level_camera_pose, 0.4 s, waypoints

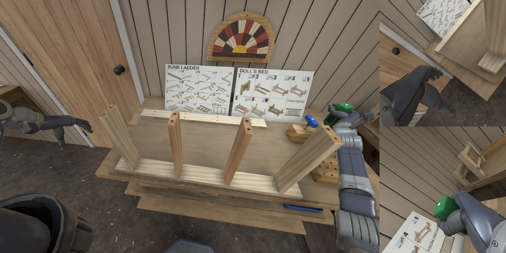R 669 378 530, -6 0 100, 100 -1 6, 0, tips 17 35 120, 21 53 123, 4 44 119, -12 51 120, -28 93 108. L -467 432 378, 0 100 -2, -47 -1 -88, 94, tips 15 8 124, 21 -101 125, 4 -101 126, -12 -102 121, -28 -101 104. Base. Head 10 44. Camera 1400, 0 69 72, 100 0 0
R667594382494500600600499506000t500500500i500500500m500500500r500500500l500500500 L383608345500600498453499412094t500500500i500500500m500500500r500500500l500500500 B500500500 E500500

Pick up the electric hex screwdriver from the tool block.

R667594382494500600600500506000t505544474i498474486m502496499r500495498l500494502 Lt500501500m500499500r500499500
